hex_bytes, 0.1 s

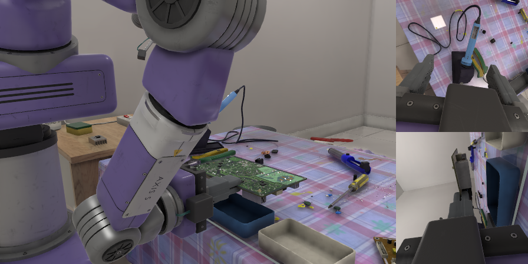R 45 231 545, 77 3 64, -2 100 -2, 1. L -23 81 1073, 61 78 -14, 1 -18 -98, 94. Camera 317, -1 25 97, 100 4 0

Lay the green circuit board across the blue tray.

8038337C18277F57F9FFF800801800800800800000
